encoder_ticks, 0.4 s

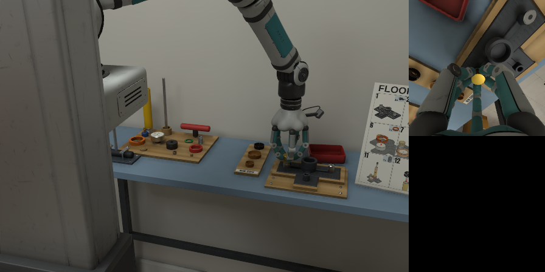R joints 36 70 71 0 39 165, 572 -368 819, 0 0 -100, -93 36 0, 25, tips 0 -17 146, 20 -6 148, 14 19 146, -12 17 147, -17 -6 147. Torso joints 810. Base. Camera -592 -443 1356, 89 26 -38, 27 -96 -2
2454,2843,2857,2046,2491,3930,25,0,-17,146,20,-6,148,14,19,146,-12,17,147,-17,-6,147,810,0,0,2048

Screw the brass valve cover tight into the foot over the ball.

2456,2848,2850,2054,2494,3766,27,0,-19,146,21,-6,148,15,19,146,-12,18,147,-18,-6,147,810,0,0,2048
